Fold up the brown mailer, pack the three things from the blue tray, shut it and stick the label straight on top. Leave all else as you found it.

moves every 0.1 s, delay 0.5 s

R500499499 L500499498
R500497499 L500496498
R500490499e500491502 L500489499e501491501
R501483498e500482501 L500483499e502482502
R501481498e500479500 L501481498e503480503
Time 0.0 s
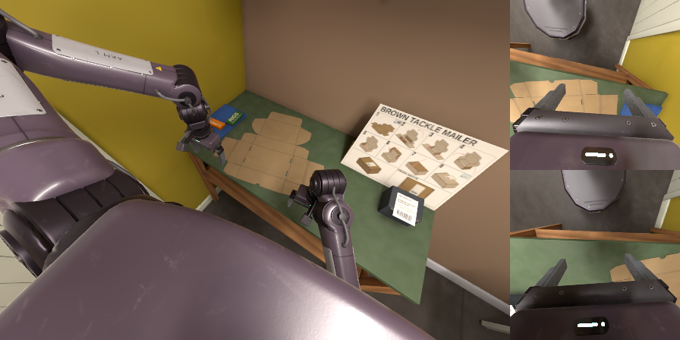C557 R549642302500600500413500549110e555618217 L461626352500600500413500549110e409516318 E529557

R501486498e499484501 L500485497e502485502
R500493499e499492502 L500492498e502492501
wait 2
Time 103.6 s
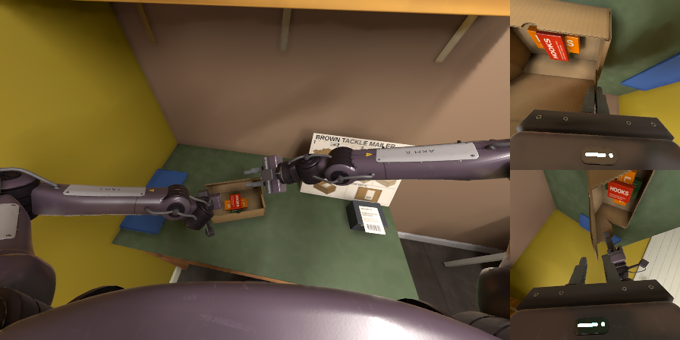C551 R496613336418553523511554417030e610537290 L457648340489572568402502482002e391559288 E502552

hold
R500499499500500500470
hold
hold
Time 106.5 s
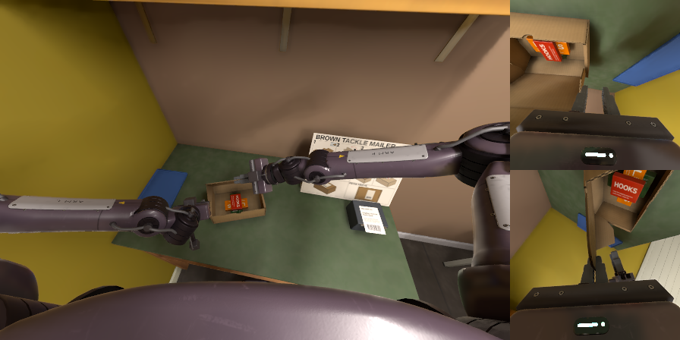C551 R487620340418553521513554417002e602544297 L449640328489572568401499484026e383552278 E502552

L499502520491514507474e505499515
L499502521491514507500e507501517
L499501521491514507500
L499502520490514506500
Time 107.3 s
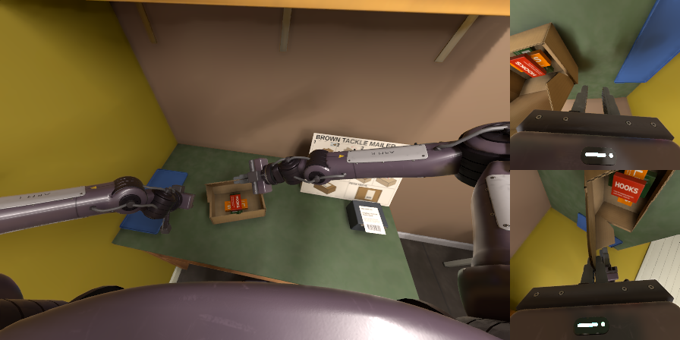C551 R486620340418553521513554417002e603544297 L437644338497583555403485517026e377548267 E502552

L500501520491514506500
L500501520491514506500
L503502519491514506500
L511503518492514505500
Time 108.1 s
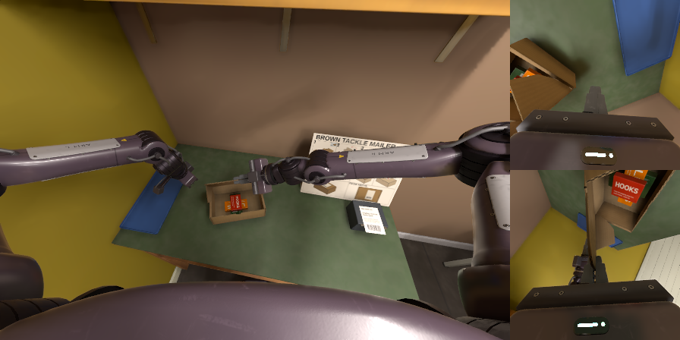C551 R486620340418553521513554417002e603544297 L436645357498595530424479561000e389544288 E502552

L549510509491515500500e554511526
L548510509491515500500e559512522
L548511508491515500500e566514518
L548511508491515500500e574519511
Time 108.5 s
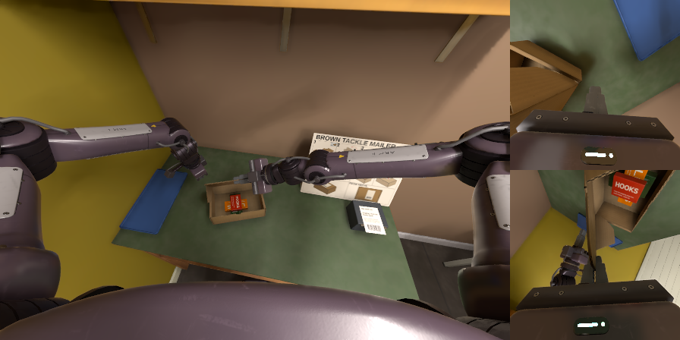C551 R486620339418553521513554417002e603544297 L445648364499598519438484577000e403543301 E502552

L541512506493513499500e570520504
L523517501e543521498
L506521497
L498524493501500500500
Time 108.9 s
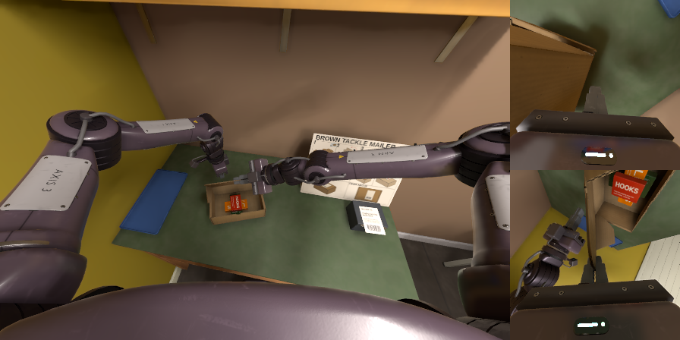C551 R486620339418553521513554417002e602544296 L469654368501600503461498592000e426548312 E502552

L497520494
L498510496
hold
L499499498
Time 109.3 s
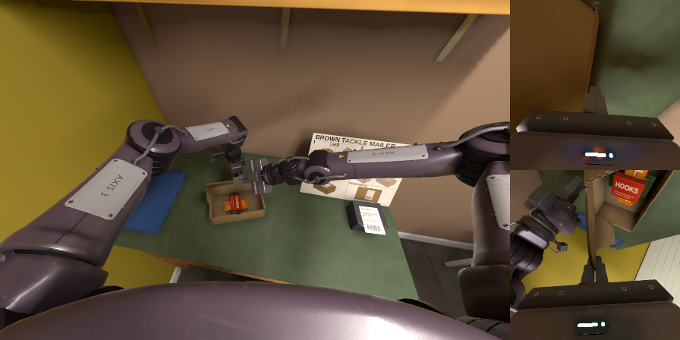C551 R486620339418553521513554417002e601544296 L482660370501600494475506597000e450555314 E502552

hold
hold
hold
L497499497
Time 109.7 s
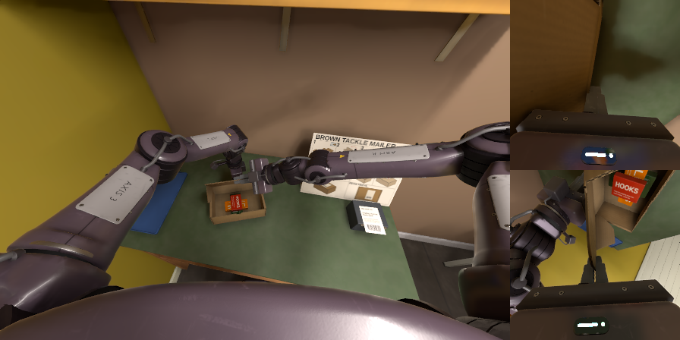C551 R486620339418553521513554417002e602544296 L483668369501600495475505597000e453561313 E502552

hold
hold
L499499498
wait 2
R500503496508500501500 L499500497499500500500
R500505493516500503500 L499499497498500500500
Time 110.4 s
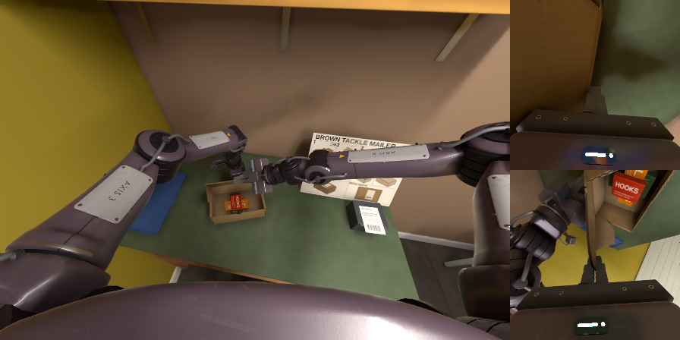C551 R486620339418553521513554417002e602544296 L482668369501600495475505597000e452560313 E502552

R500506492518500504500
R500506493519500504500e506526493
R500507493520500504500
R500507494520500504500
R500507495519500504500e502529492
R500507496520500504500e501533490
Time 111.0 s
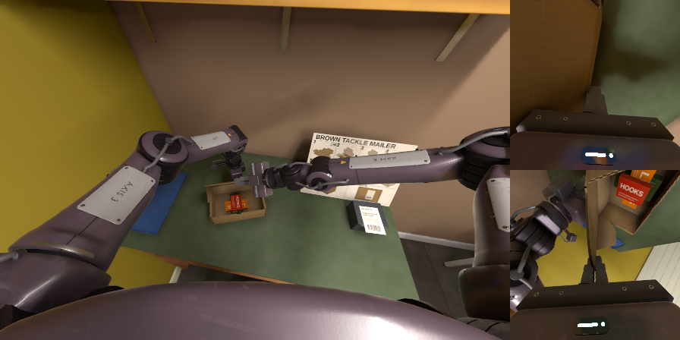C551 R487621338417549527512564424002e604546295 L482668368501600493475507597000e454561313 E502552

R500507496520500505500e495530494
R500507496520500505500
R499507497520500504500
R499507497519500504500e491531491
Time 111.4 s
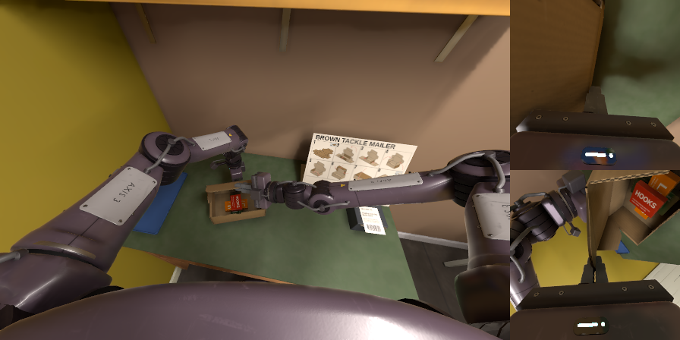C551 R487624335415535539509583445002e606556292 L482668369501600493475507597000e454562313 E502552

R499508498519500504500e490532490
R500508498520500504500e485528494 L499499497
R500508499519500504500
R499507500519500504500
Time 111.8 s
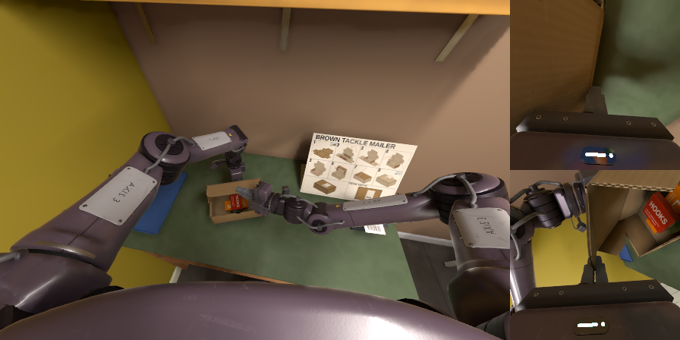C551 R487627334414521546505594468002e605568289 L482668369501600493475507597000e454561313 E502552

R499507500519501504500
R499507500517501504524
R499504500511500503500
hold
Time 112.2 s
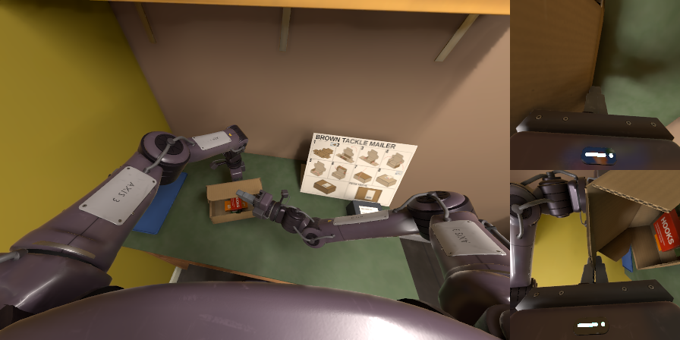C551 R487632333413500549500600500002e601581286 L482668369501600493475507597000e454561313 E502552

hold
hold
hold
hold
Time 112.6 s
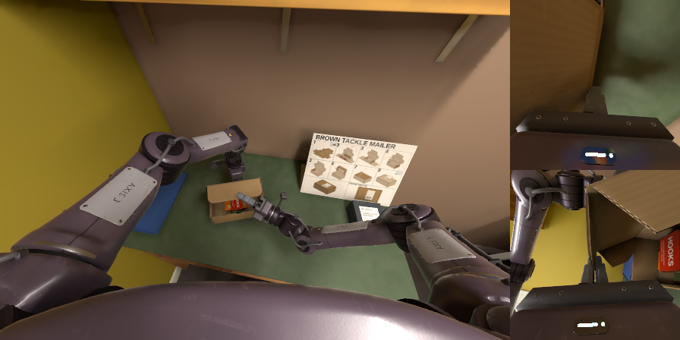C551 R487635334413482547495596528002e593591283 L482668369501600493475507597000e454562312 E502552

hold
R500501499499500500504
R500505500492500499500 L499499497501500500500
R499509501484500497500 L499499496502500500500
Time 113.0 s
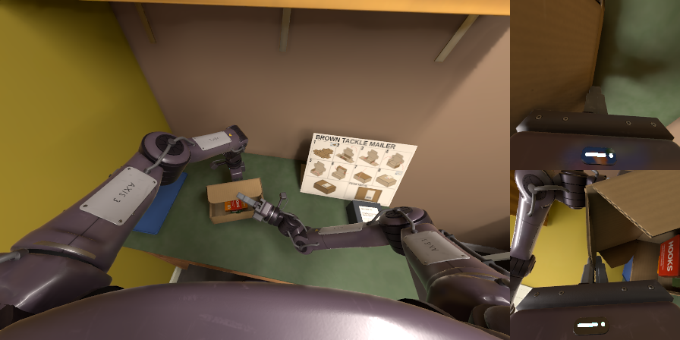C551 R487636334413480546494595531002e592592283 L482668369501600493475507597000e454562312 E502552

R499509502481500496500e509487506
R499507501481500496505e509485507
R500508501481501496500e509486505 L500499496501500500500
R500509501481501496505 L500499497502500500500
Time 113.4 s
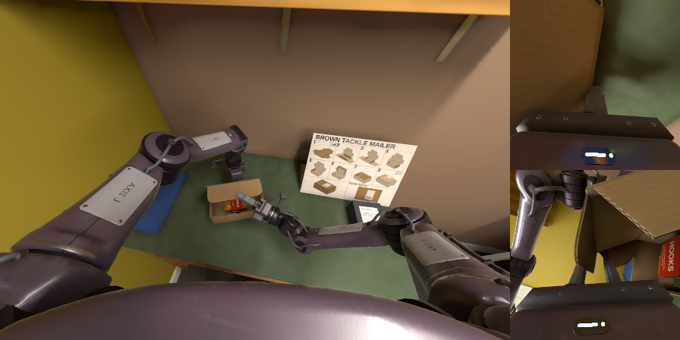C551 R487636334414480546494595531031e591592283 L482668369501600493475507597000e454562313 E502552

R500511500481500496500 L499499497503500501500
R500512499481500496506 L499500497505500501500
R500513498481500496500 L499500498507500501500
R500513497480501496500 L499500498509500501500
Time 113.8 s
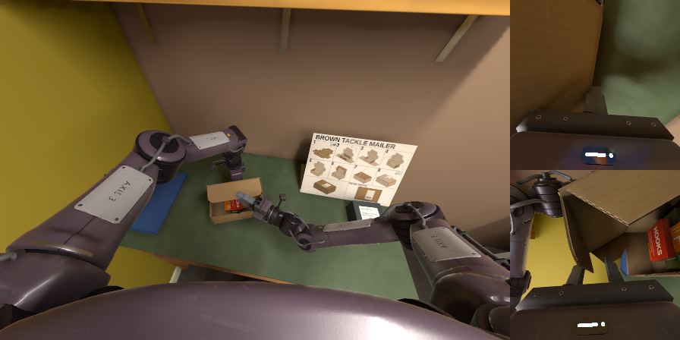C551 R487639334413496549498600505037e596587285 L482668369501600495475505597000e452561313 E502552

R501513495480501496500 L499499499511500502500
R501513493481500496500e502489506 L499499499512500502500
R501512493482500496500e500489507 L499499499513500502500
R501512492482500496500 L499499499514499502500
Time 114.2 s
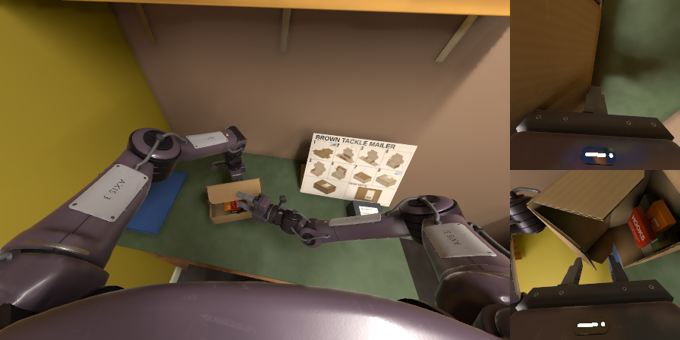C551 R487644334413514547503597476048e600582286 L482668369500600499475501597000e449559313 E502552

R502514492485501497500 L499499499515499502500
R501516493490501498500 L499499499516500503500
R501519494495500499500 L499498500518500503500
R501520495 L499498500519500503500
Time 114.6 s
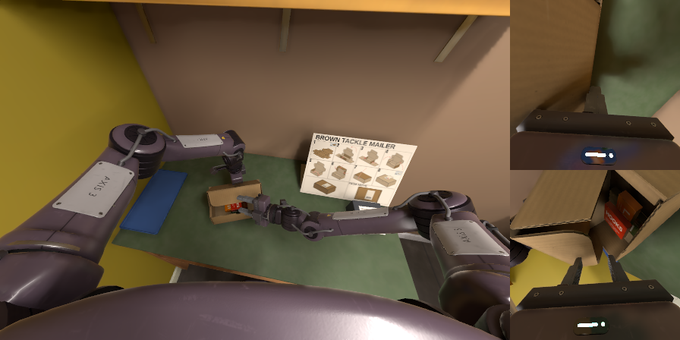C551 R488650331414532541507586449048e602578287 L482667369497599513476487596000e441557314 E502552

R500520495 L499498499518500503500
R500518496 L499498499516500503500e497510498
R500511498 L500499498510500502500
hold
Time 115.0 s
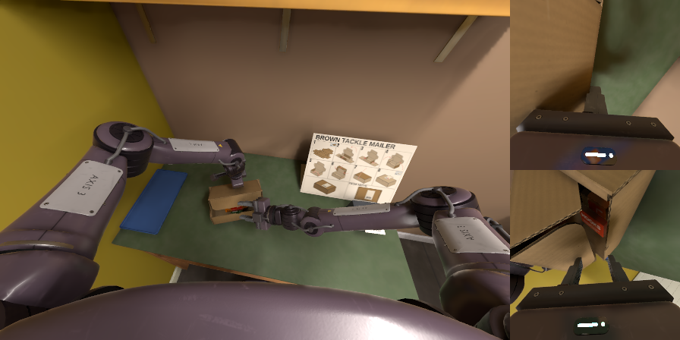C551 R488656327416543533511573432048e602577288 L482667370494594534476466591000e436555314 E502552

hold
hold
R517494490e513490496 L500500498503500500500
R535489479 L500500498507500501500
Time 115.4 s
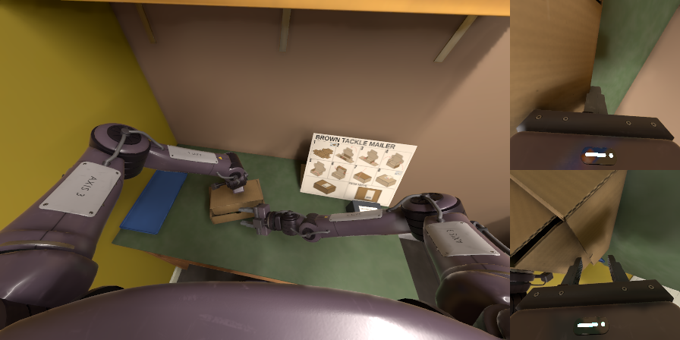C551 R489664325416544532511571431048e599582286 L482665371490583554478445581000e434557313 E502552

R544489476502502499500e536486475 L499500498511500502500e499511498
R545492478503504499500e536490468 L499499498514500502500e497515496
R547494484505505499500e531490467 L499498498515500502500
R547495488506506499500e528490464 L499498498514500502500
